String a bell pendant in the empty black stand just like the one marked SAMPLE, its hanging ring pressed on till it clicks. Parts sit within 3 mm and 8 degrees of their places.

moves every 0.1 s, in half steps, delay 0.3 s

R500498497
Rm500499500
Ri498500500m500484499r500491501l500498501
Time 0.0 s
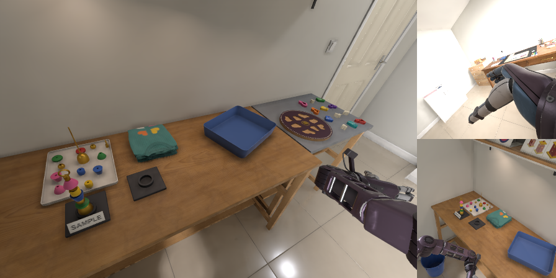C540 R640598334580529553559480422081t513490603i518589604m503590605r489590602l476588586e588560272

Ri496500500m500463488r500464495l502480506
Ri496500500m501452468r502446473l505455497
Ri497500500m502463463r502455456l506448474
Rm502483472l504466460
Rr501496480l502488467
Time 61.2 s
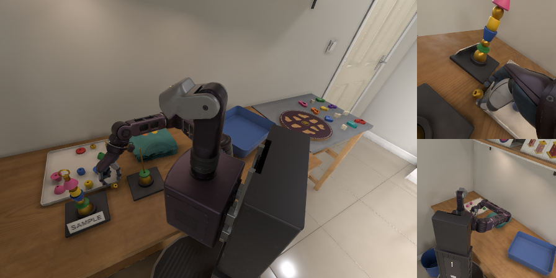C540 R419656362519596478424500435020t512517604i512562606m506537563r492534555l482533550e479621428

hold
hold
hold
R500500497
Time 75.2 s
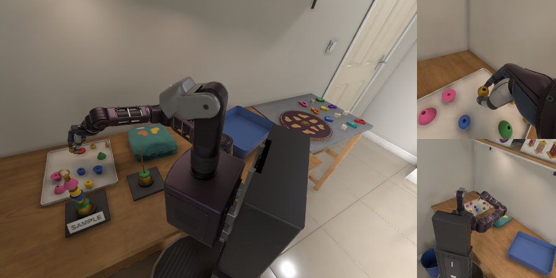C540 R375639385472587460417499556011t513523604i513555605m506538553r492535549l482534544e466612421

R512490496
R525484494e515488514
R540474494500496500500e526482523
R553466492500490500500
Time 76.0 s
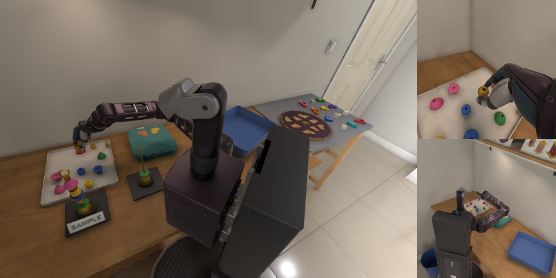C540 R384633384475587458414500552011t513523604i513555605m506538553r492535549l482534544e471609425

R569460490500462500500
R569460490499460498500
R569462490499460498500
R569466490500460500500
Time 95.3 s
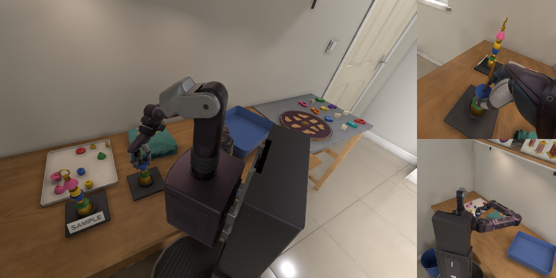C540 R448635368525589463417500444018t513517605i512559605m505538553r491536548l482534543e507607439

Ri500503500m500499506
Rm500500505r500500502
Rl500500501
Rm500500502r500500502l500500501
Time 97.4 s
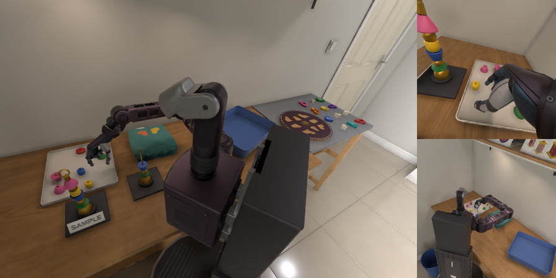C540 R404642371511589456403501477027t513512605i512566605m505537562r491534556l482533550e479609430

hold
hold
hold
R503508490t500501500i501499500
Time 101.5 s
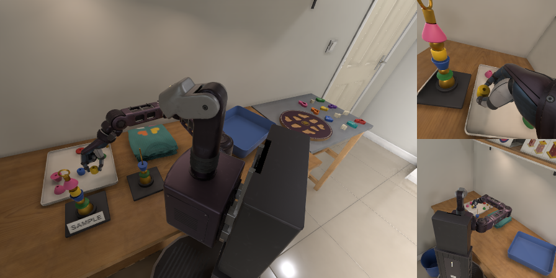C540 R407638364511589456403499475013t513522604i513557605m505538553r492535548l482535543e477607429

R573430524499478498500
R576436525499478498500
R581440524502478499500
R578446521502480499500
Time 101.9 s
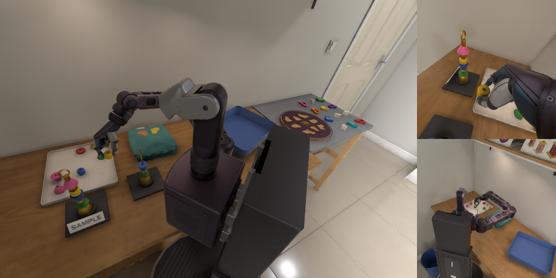C540 R422622369517589459408500461013t513522604i513557605m505538553r492535548l482535543e487601434

R569456515499484498500
R555470505499488498500
R539486492e525490504
R522496487500496497500
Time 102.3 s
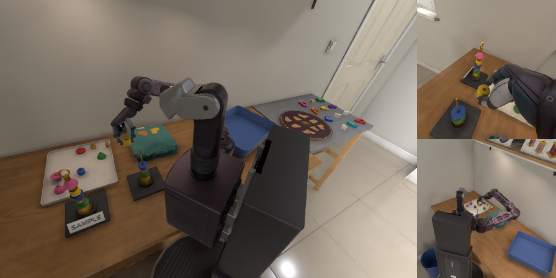C540 R438610374522590462414500449013t513522604i513557605m505538553r492535548l482535543e498598437

R510500490
hold
hold
hold
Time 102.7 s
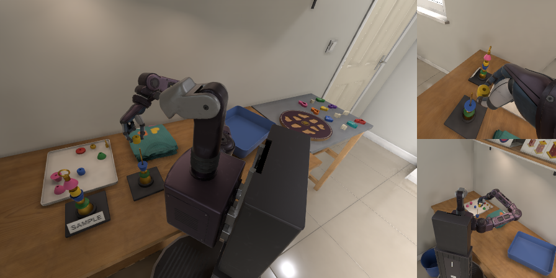C540 R445608373525589463417500445013t513522604i513557605m505538553r492535548l482535543e503596438

hold
R500500497
R503500493
R505500489
R506500488
R506500488
R506500488
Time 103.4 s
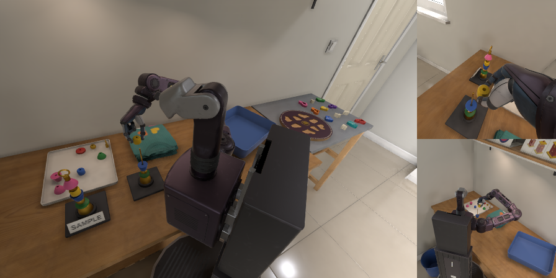C540 R446608373525589463417501445013t513522604i513557605m505538553r492535548l482535543e503596438

R506500488498500501500
R506500488
R505500489
R505502489
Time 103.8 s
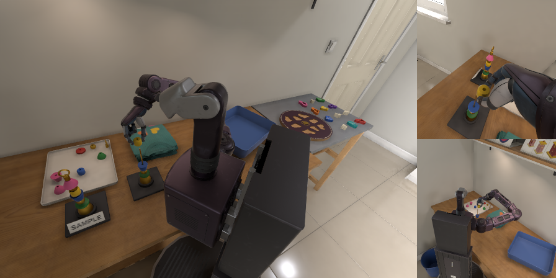C540 R447608370525589463417500445013t513522604i513557605m505538553r492535548l482535543e503596438

R504504492
R502508496
R500510497
R500510497
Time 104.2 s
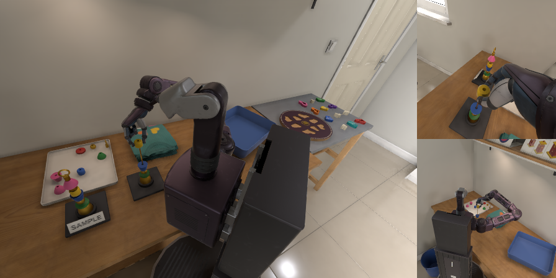C540 R448608369525589462417500445013t513522604i513557605m505538553r492535548l482535543e503596438

R500510497
R500510497
R500508497
hold
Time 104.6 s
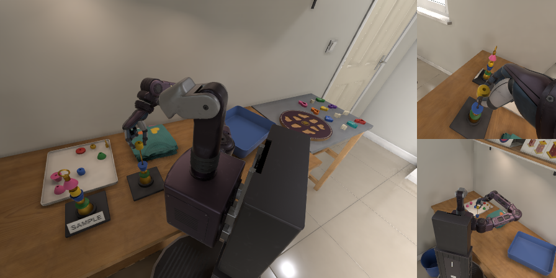C540 R449610368525589462417500445013t513522604i513557605m505538553r492535548l482535543e504597438

hold
R499500498
hold
hold
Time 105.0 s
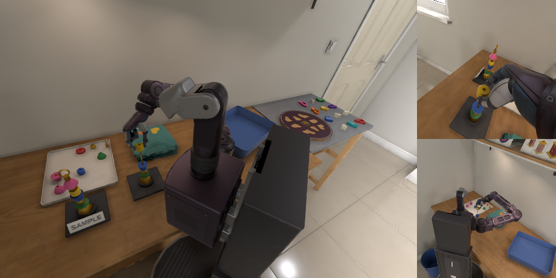C540 R449612368525589462417500445013t513522604i513557605m505538553r492535548l482535543e504597438

R500514497
R500532497
R500550497
R500560497
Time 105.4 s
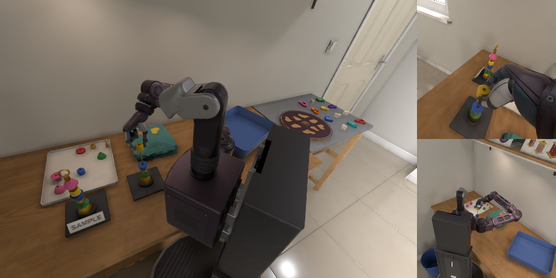C540 R448612368525589462417500445013t513522604i513557605m505538553r492535548l482535543e504597438

R500560497
R502552499
R500536500
R499522498
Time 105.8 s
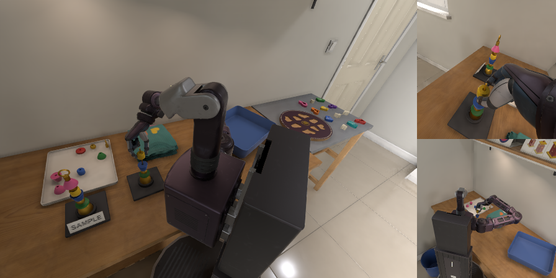C540 R449623368525589462417500445013t513522604i513557605m505538553r492535548l482535543e506602439

R499510496
hold
hold
hold
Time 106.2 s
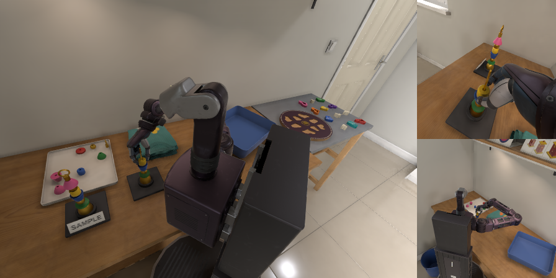C540 R449630368525589462417500445013t513522604i513557605m505538553r492535548l482535543e507606439

Rt500504499i500497499
Rt500499500i500499500
Rt500498500i500502500
Rt500496500i500504500
Rt500493500i500508500m500499502r500500502l500500501
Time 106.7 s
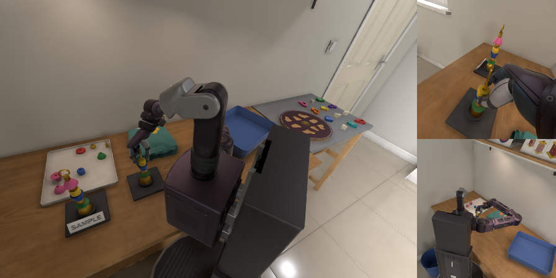C540 R449630368525589462417500445013t513522604i513557605m505538553r492535548l482535543e507606439

Ri500506500m500499505r500498503
Rm500498506r500499505l501498503
Rm500499506l501497504
Rm500500504r500500503l500498504
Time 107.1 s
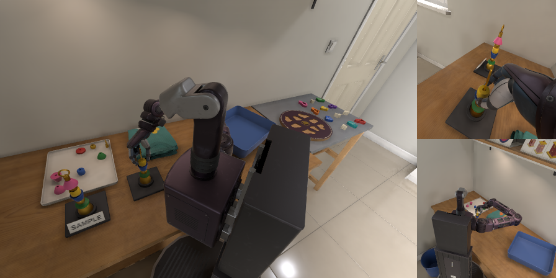C540 R449630368525589462417500445019t512518604i513561605m505538553r492535548l482535543e507606439

Rm500501503l500500503
R498498504r500500502l500500502
R491492511
R480488527500502500500l500500501e500490500
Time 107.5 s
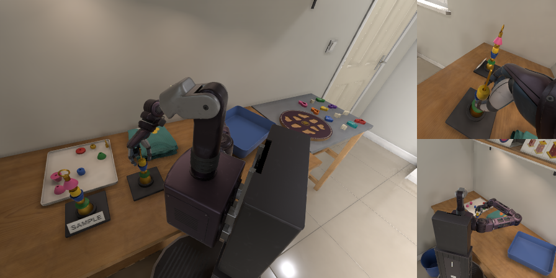C540 R449630368525589462417500445024t512514604i513565605m505536560r492534553l482533547e507606439

R470488541500504500500
R459492556500512500500
R451500566500526500500
R446508572503538500500
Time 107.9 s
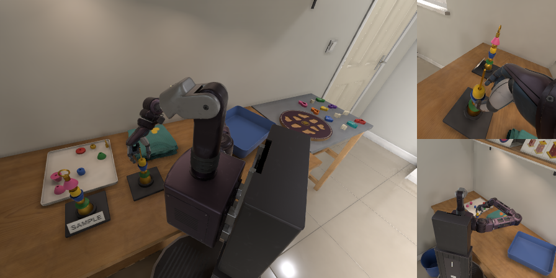C540 R447629371525589462417500445025t512514604i513565605m505537562r492534555l482533549e507605439

R446514572503544500500
R445518571500548500500
R442522568500548500500
R439522563501548502500
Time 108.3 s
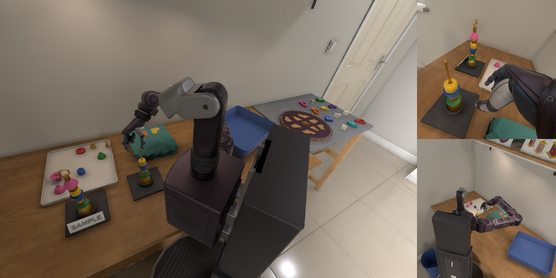C540 R437629385518589458409500460025t512514604i513565605m505537562r492534555l482533550e509605439

R436522555501548502500e484496499
R431522548501548502500
R425522546503548500500
R420522536502548499500
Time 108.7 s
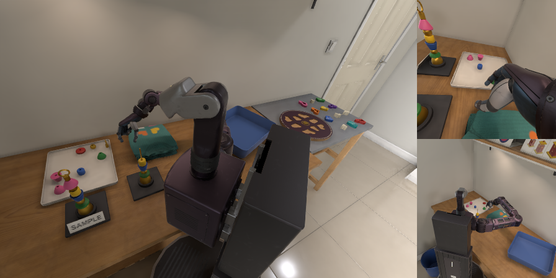C540 R424633400503589454400500493025t512514604i513565605m505537562r492534555l482533550e509606439

R418520529501548502500
R417520524501548502500
R415522521501548502500
R417522517501544502500
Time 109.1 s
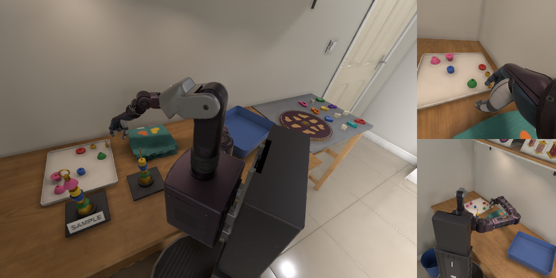C540 R408638410489589456404501527025t512514604i513565605m505537562r492534555l482533550e501606438

R423522513501538502500
R439522507501528502500
R457524501501516502500e458506478
R475518496501508502500
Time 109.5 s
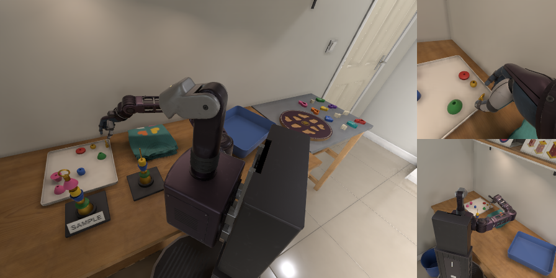C540 R391643416475589462417501556025t512514604i513565605m505537562r492534555l482533550e487608434

R489508495
hold
hold
hold
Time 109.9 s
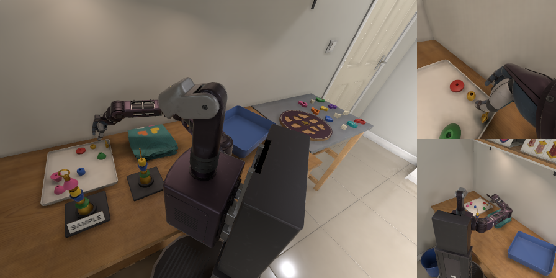C540 R380648417470589466426501567025t512514604i513565605m505537562r492534555l482533550e478609429

R493514490t500505500i500496500
R488530484
R483542480503502500500i500496500
R483542480t500503500i500497500
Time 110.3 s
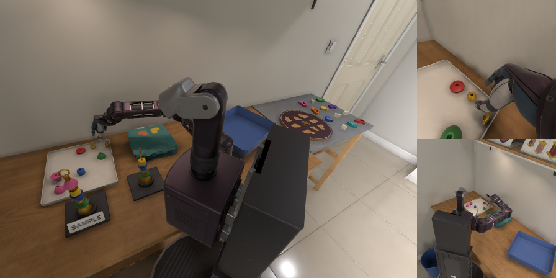C540 R380648417469589466426500567025t512514604i513565605m505537562r492534555l482533550e478610429

R488534484t500501500i500499500
R492524489t500504500i500497500
R497512492t500499500i500501500
Rt500499500i500500501
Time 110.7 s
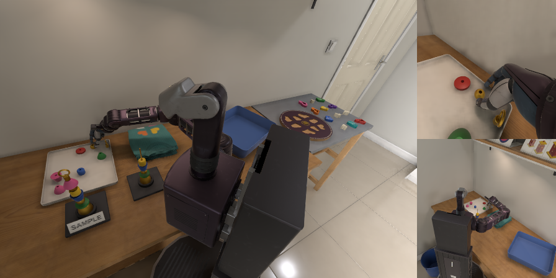C540 R376657414469589467427499568017t513519604i513560605m505537562r492534555l482533550e474614427

Rt500499500i500501500
hold
Rt500505500i500494500
Ri500496500
Rt500505500i500495500
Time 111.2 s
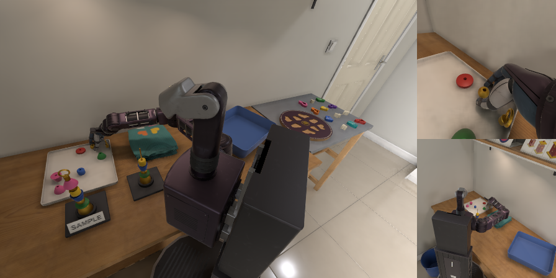C540 R376659413469589467427499568017t512519604i513560605m505537562r492534555l482533550e473616425

Rt500501500i500498500
Rt501505499i501494499r500500499
Rt501508498i501491498m500500497r500500497l501500498
hold
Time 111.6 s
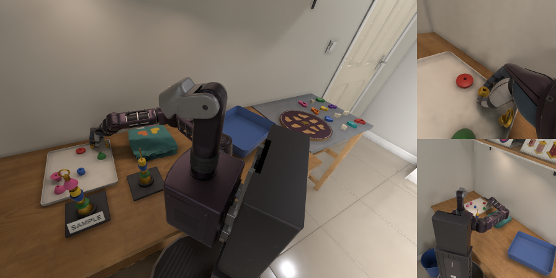C540 R376659413469589467427499568012t513522605i513557606m505537562r492534555l482533550e473616425

Rt501508498i501491498
Rm500500497r500500498l500500498
Rr500500498l500500498
Rm500500497r500500498
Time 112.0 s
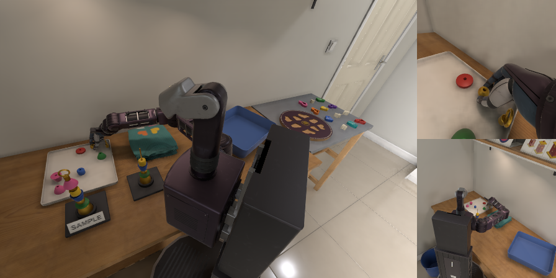C540 R376659413469589467427499568011t513523604i513556606m506537559r492534553l483533548e473616425

R500496497t500507499i500493498m500500497r500500498l500500498
R502486499t500504499i500495499m500500498r499501498l500501499
R503472498m499500500r499501499
R514454495500498500500t501505499m500500501
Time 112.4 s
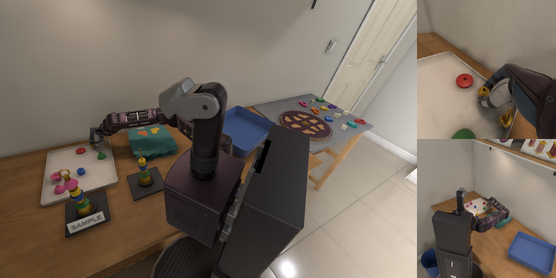C540 R376659413469589467427499568010t513523604i513555606m506537556r492534551l482533546e473616425

R523446494m500500502r500501501e519468516
R518462495500498500500
hold
hold
